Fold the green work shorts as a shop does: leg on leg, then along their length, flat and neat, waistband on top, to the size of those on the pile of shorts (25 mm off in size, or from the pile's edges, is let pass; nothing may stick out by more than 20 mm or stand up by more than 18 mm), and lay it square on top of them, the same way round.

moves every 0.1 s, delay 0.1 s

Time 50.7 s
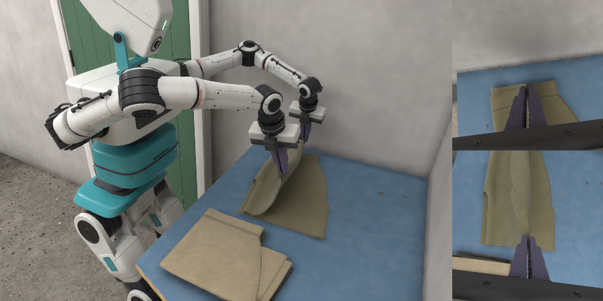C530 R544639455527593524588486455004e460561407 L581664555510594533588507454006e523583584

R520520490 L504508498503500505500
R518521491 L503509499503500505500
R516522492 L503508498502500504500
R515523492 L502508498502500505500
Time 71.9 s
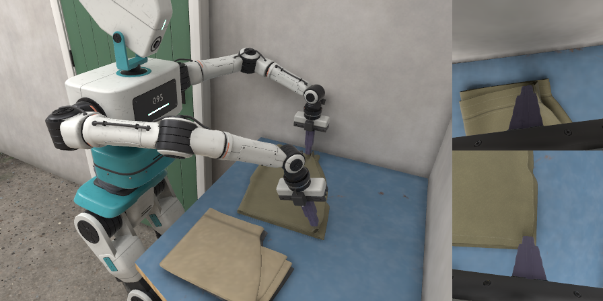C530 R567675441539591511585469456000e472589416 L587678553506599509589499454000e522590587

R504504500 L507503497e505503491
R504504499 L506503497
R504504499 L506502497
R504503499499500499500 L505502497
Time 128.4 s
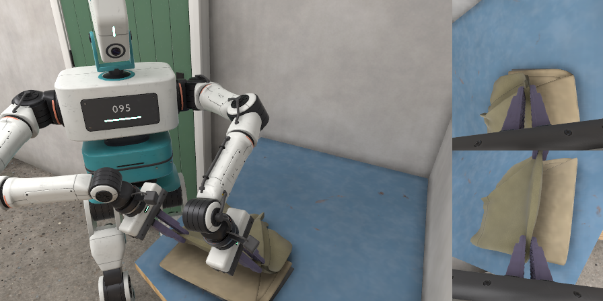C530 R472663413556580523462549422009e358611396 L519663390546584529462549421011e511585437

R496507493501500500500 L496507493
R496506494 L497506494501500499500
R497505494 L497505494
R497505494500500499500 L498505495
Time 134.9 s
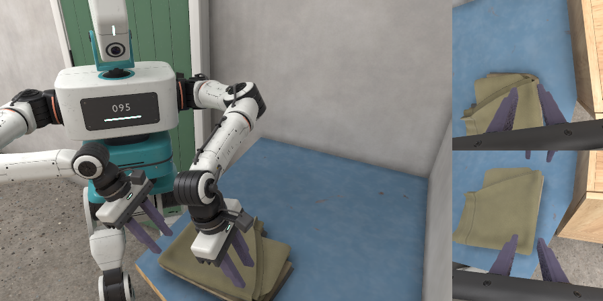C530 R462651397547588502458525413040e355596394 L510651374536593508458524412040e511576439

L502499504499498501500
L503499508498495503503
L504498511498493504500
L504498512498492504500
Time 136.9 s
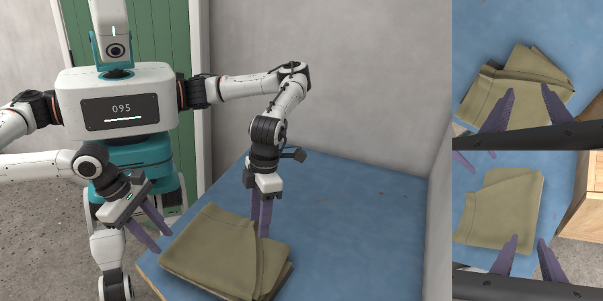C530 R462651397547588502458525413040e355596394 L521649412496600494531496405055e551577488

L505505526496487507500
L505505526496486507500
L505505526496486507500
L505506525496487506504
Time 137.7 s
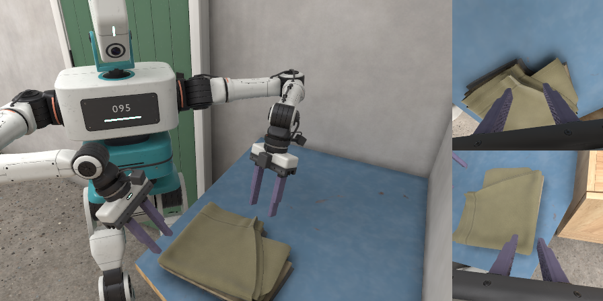C530 R462651397547588502458525413040e355596394 L525654435483596476567494426063e552596527

L503506522497489506500
L503506521497490505500e484526535
L503506519497491504500e483525531
L503506518497491504503
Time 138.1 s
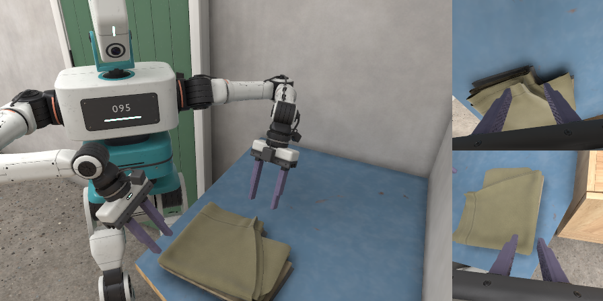C530 R462651397547588502458525413040e355596394 L526657444480593468578496438066e547604539

L503507518498492504500
L502505515498493504500
L502505514498493504500
L502504512498494503500
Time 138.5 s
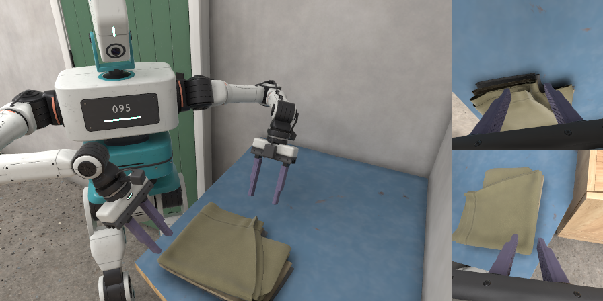C530 R462651397547588502458525413040e355596394 L528659452478589461586499449069e537614553

L501502507
L500501502500499501500
hold
hold
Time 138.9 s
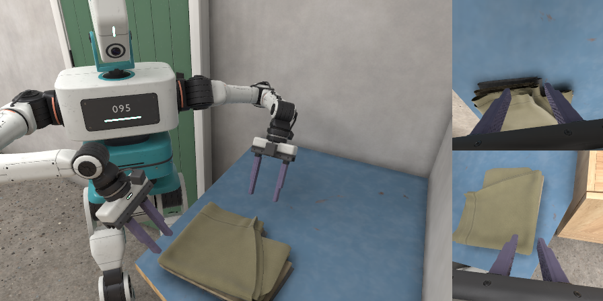C530 R462651397547588502458525413040e355596394 L528660454478588458588500453069e534615556

L498500498502500499494
L496501496504500498488
L494501494505500497500
L493501494505500497485
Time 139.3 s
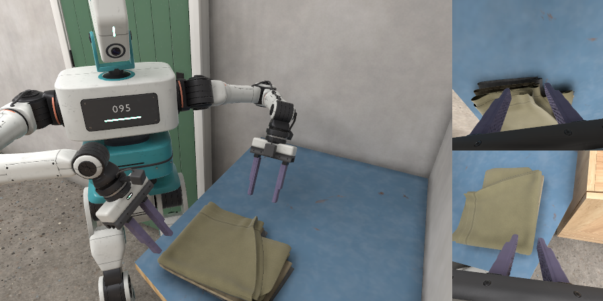C530 R462651397547588502458525413040e355596394 L527661453480590462589500453057e538612552

L493501493505500497500
L493501493505500497491
L492501493506500497500
L492502492507500497490
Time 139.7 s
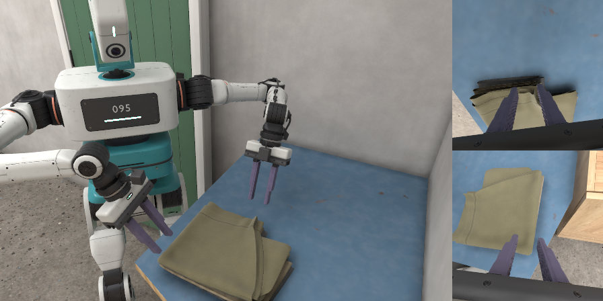C530 R462651397547588502458525413040e355596394 L524661450484594470589500454039e545606543

L491503492507500496500
L491504493507499496492
L491504493507500496500
L491504493507500497493
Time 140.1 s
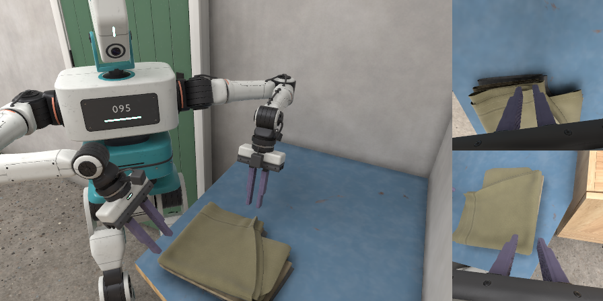C530 R462651397547588502458525413040e355596394 L520662447490598480589500454021e552598529

L491505494506500497500
L491507494506500497495
L492507495507500497500
L493507496507500497492e502485468
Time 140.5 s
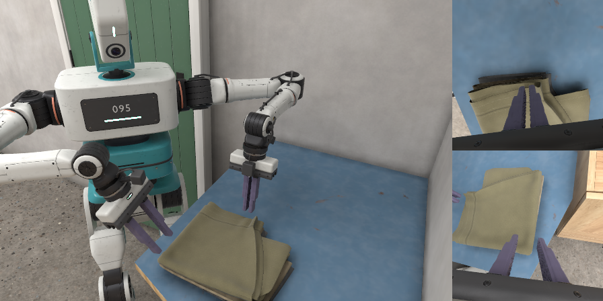C530 R462651397547588502458525413040e355596394 L516665444495599491589500454008e554591514

L495507496506500496500e501486471
L497506496505500496500e499489473
L499506497504500498500e499494482
L501505497e500498494
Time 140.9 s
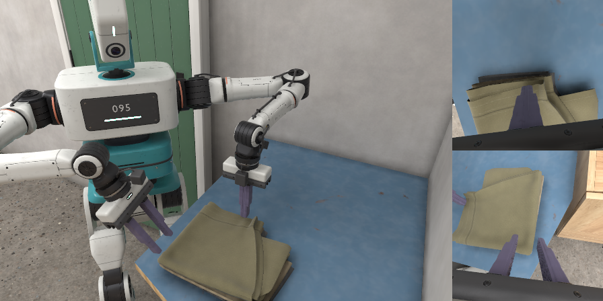C530 R462651397547588502458525413040e355596394 L514668443500600499589500454000e555587505

L503504498
L505503497
L506503497
L507503498
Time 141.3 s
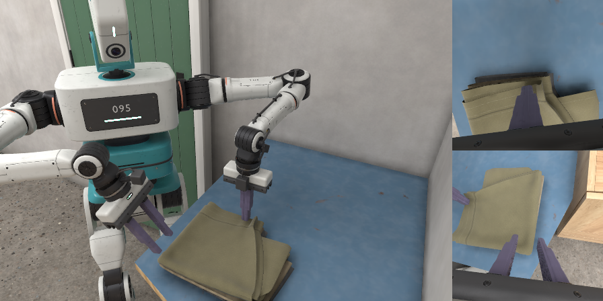C530 R462651397547588502458525413040e355596394 L515670441500600501589500454000e554587503

L507503498
L506502498
L506501498
L506501497
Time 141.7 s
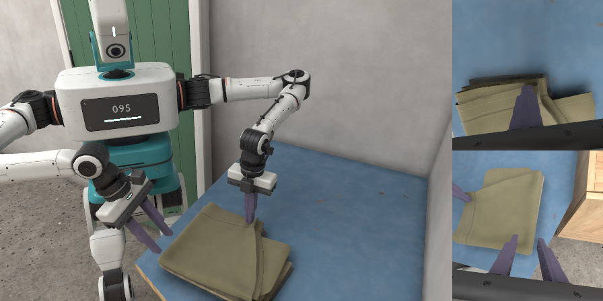C530 R462651397547588502458525413040e355596394 L518671440500600501589500454000e555587503

L506501497
L505501497
L504501497
L504501497
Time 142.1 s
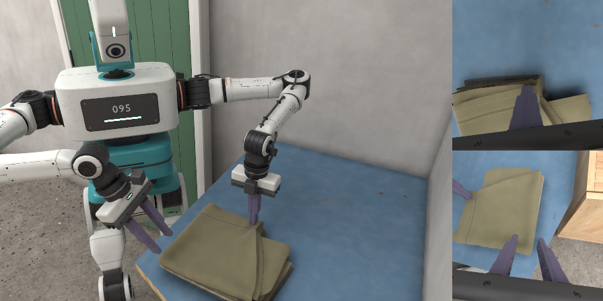C530 R462651397547588502458525413040e355596394 L520671439500600501589500454000e555588503

L504501498
L503501498
L503501498
L503501498
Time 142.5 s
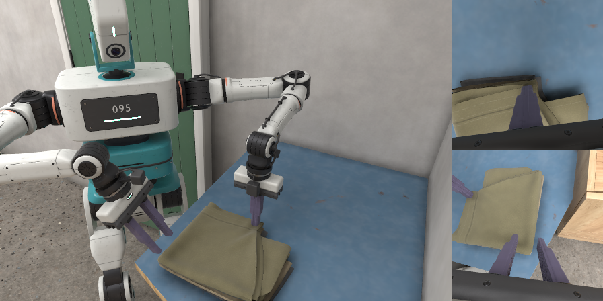C530 R462651397547588502458525413040e355596394 L522672438500600501589500454000e555588503

hold
hold
hold
L500501500
L500504500
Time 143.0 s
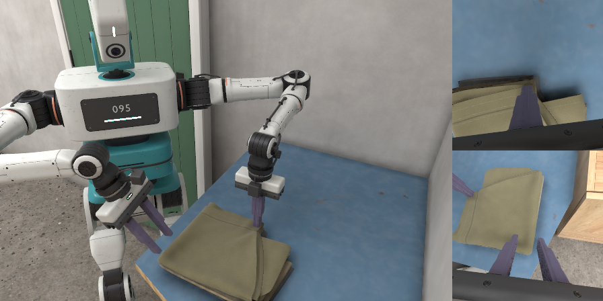C530 R462651397547588502458525413040e355596394 L523672438500600501589500454000e555588503

L500506500
L500506500
L500507500
hold
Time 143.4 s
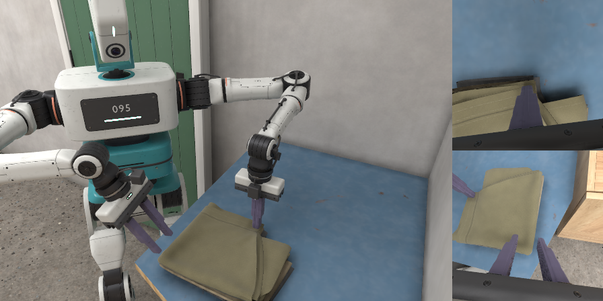C530 R462650397547588502458525413040e355596394 L523674438501600501589500454000e555588503

hold
L500505501
hold
hold
hold
L500506500
hold
hold
hold
L500505501
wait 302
L500504501500500501500
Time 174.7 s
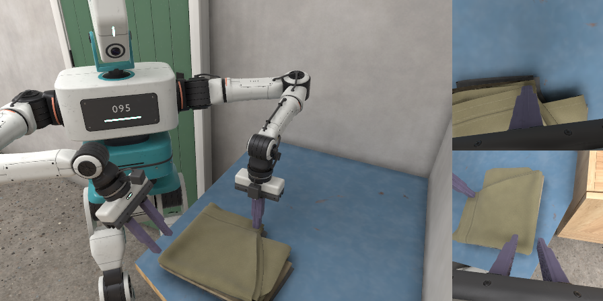C530 R462651397547588502458525413040e355596394 L523674437501600500589500454000e555588503

L500502500500501501510
L499500500499501501506
L499498500499500501507
L500496500499500501500
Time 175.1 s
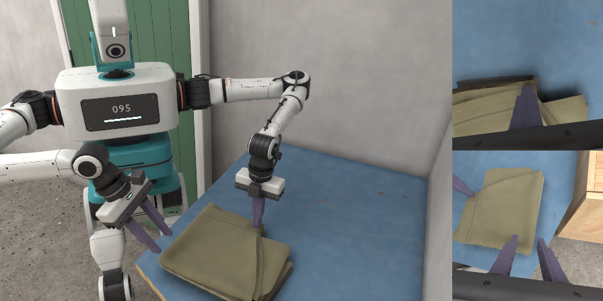C530 R462651397547588502458525413040e355596394 L523673437499600499588500453000e555589504

L500495500499501501508
L500494500499501501500
L501493501499501501503
L501492501499501501500
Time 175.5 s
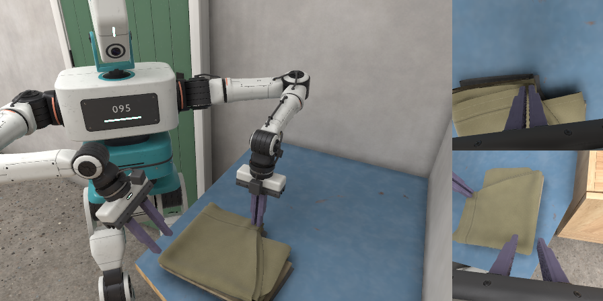C530 R462651397547588502458525413040e355596394 L523670438497600498588501452008e555589507

L502492502498502502509
L503493503497503503500
L504493504496503504515
L506493505494504505500
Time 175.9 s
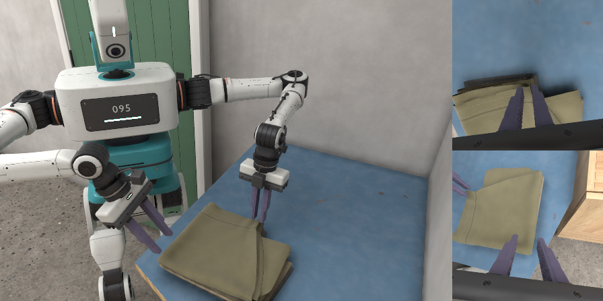C530 R462651397547588502458525413040e355596394 L524667439493600493586503449032e555591514

L507493506492506506516
L508493508492506507500
L509493509492506508515
L510494509492506508500
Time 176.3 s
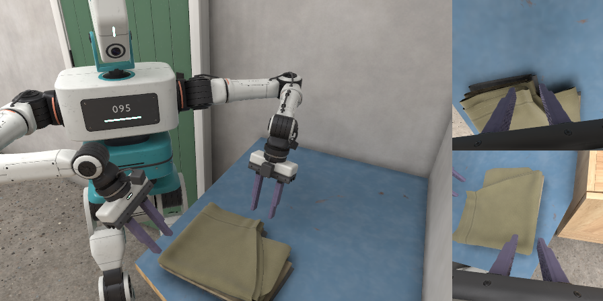C530 R462651397547588502458525413040e355596394 L528663442481597482580505441063e552598529

L510496509492507507514
L510497509492507507500
L510497509492506507513
L510498509492506507500
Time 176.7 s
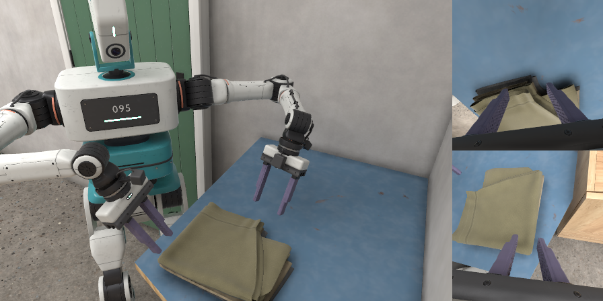C530 R462651397547588502458525413040e355596394 L532662446468591472573505432090e547604540

L510499510491507508512e490514515
L509500509492507507500
L508500509492506507511
L508501508493505507500
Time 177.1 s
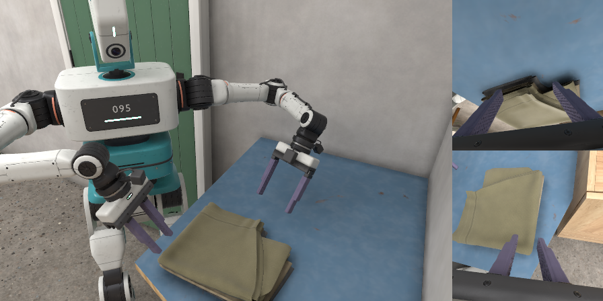C530 R462651397547588502458525413040e355596394 L536661451455582465565504424113e543609546

L508501507494505506508
L507501507494505505500
L506501507494505505507
L505501506495504504500
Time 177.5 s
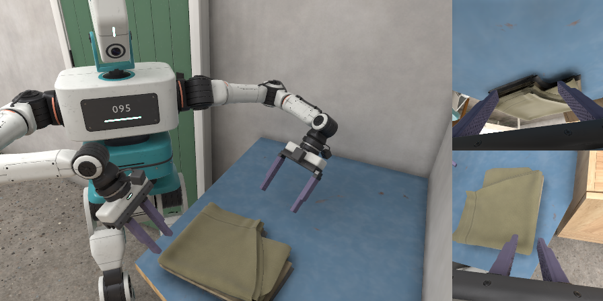C530 R462651397547588502458525413040e355596394 L539662454445574461559501419128e542610547

L505501504496503503500
L503501502
hold
L500500500500500500500
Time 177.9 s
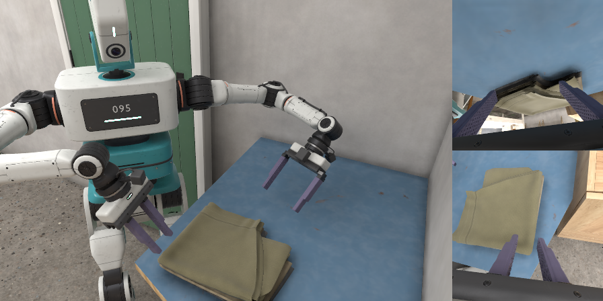C530 R462651397547588502458525413040e355596394 L541662455442571460557500418128e542611547

hold
R500500501500500501503
R501502505500499503500
R503503510500499506505
R504503513499500507500
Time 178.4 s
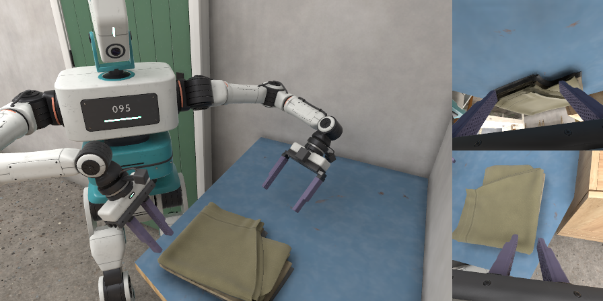C530 R462651399544590503458523412040e357596394 L540662455442571460557500418128e542611547

R503504514499500508508
R503506515499500509500
R504506516500499510504
R504506518500499511500
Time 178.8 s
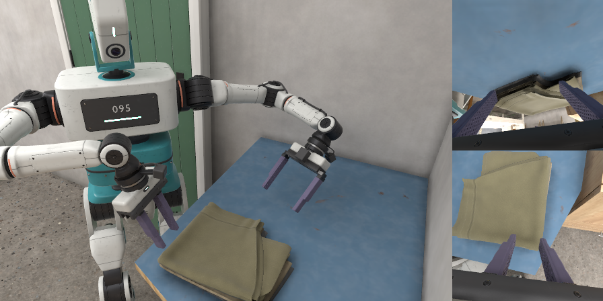C530 R464654406530595502455516412052e370591395 L541662455442571460557500418128e542611547

R504507517499500512503
R504508516499500512500
R504509516499499510500
R503510514499499508500
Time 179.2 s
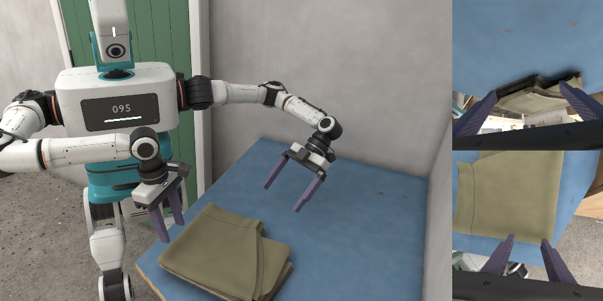C530 R466657414512599501454506411055e384589397 L541662455442571460557500418128e542611547

R503510512500500506500
R502511509500500504500
R501511508500500504503
R501511506500500504500
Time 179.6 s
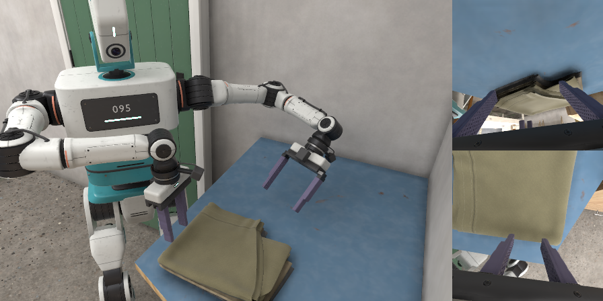C530 R467662418504600500454502411055e391590400 L541662455442571460557500418128e542611547

R501511504500499504500
R500510503500499503500
R500508502500500502500
R500506501
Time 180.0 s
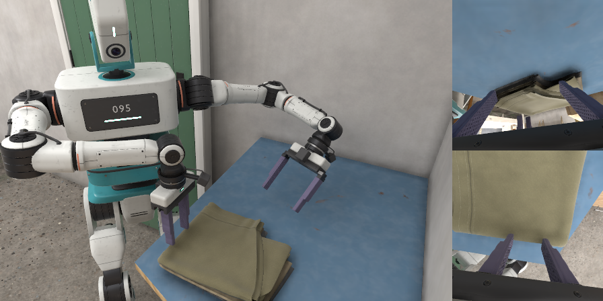C530 R467666420499600500454500411058e395592401 L541662455442571460557500418128e542611547

R500506501
R500505500
R500504499
R500504499
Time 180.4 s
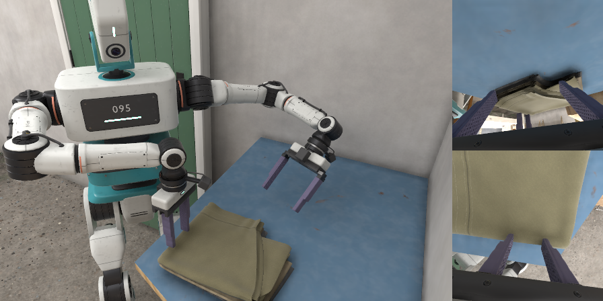C530 R467668420499600500454500411058e395593401 L541662455442571460557500418128e542611547

R500504499
hold
R500502500
hold
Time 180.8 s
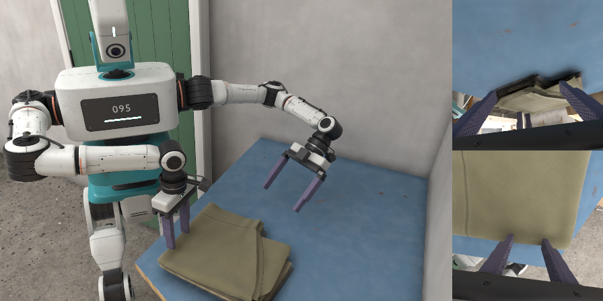C530 R467670419499600500454500411058e395594401 L541662455442571460557500418128e542611547

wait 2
R500501500
R500504500
R500505500
R500504500
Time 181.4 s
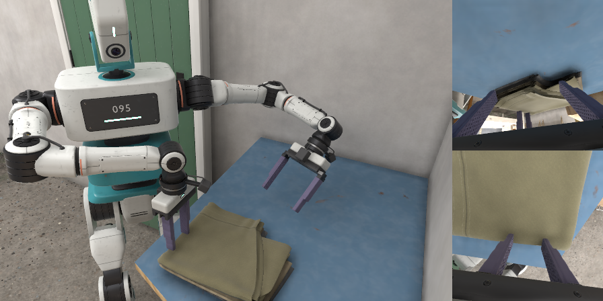C530 R467671420499600500454500411058e395594401 L541662455442571460557500418128e542611547

R500504500
R500504500
R500504500
R500504500
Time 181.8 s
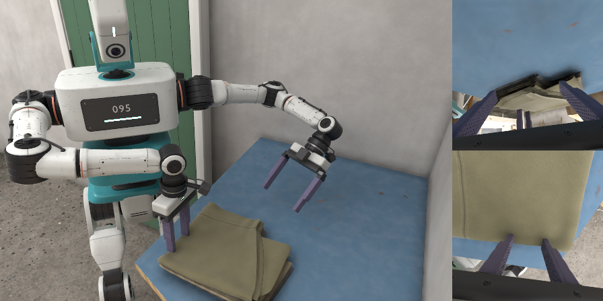C530 R467672419499600500454500411058e395595401 L541662455442571460557500418128e542611547

R500505500
R499506500 L500500500
R499506501
hold
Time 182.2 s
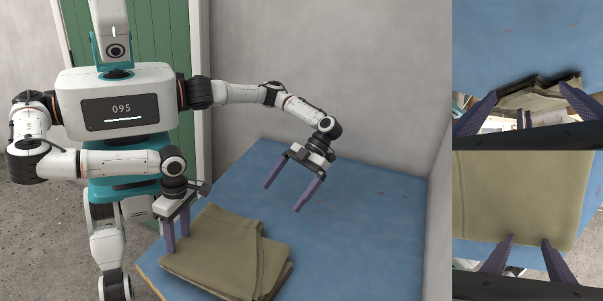C530 R467673419500600500454500411058e395595401 L540662455442571460557500418128e542611547

R499506501
R499507501
R499507501
R499507501
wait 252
R499504500
R499500500
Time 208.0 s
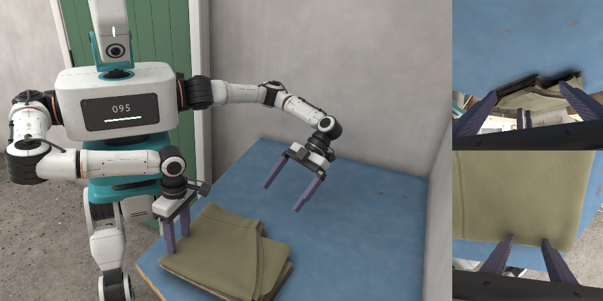C530 R467673419500600500454500411058e395595401 L540662455442571460557500418128e542611547

R499496500
R499491500
R500487500
R500486500
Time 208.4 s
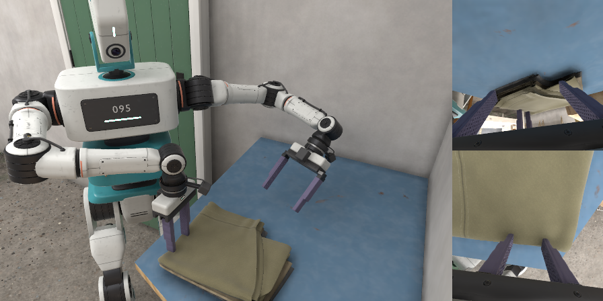C530 R467670419499600500454500411058e395593401 L541662455442571460557500418128e542611547

R500485500
R500485500
R500485500
R500486500
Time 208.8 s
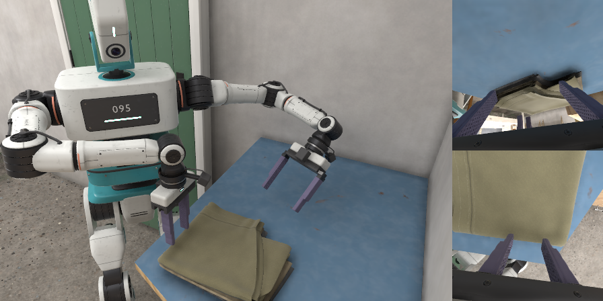C530 R467664419499600500454500411058e394591401 L541662455442571460557500418128e542611547

R500487500
R500488500
R500490500
R500492500
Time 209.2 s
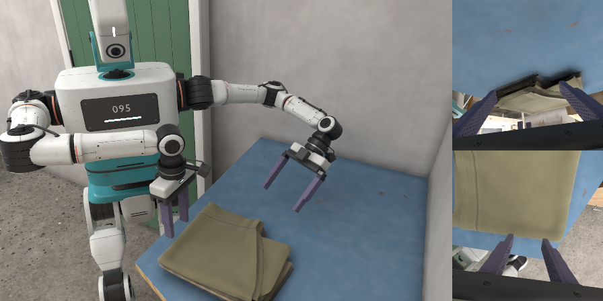C530 R467658419499600500454500411058e394587401 L541662455442571460557500418128e542611547

hold
R500499500
hold
hold
R499502497
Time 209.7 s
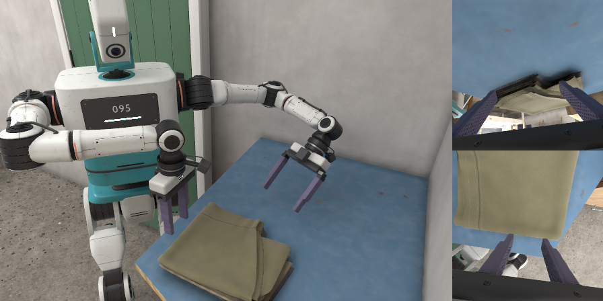C530 R467656419499600500454500411058e394587402 L541662455442571460557500418128e542611547

R498504494
R496506492
R496507491500501499500
R496507491
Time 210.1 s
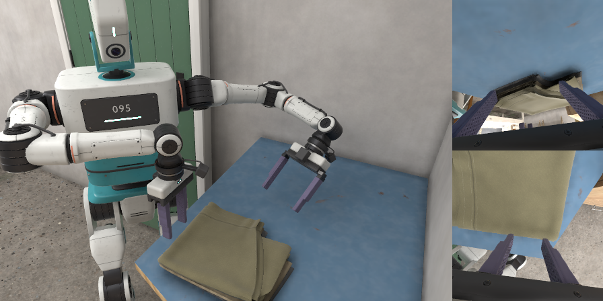C530 R465658416500600500454500411058e392588400 L541662455442571460557500418128e542611547

R496508490
R496509491
R496509492
R497510494
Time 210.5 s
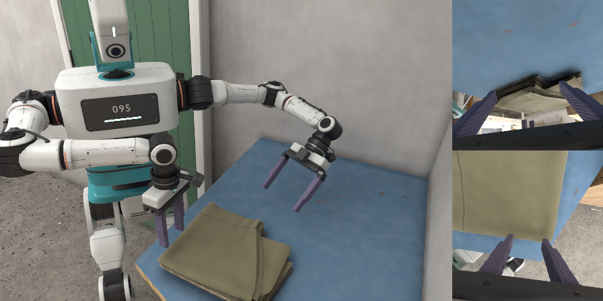C530 R464662412500600500453500412058e389590399 L541662455442571460557500418128e542611547

R498510496
R499510497
R500510499
R500509500
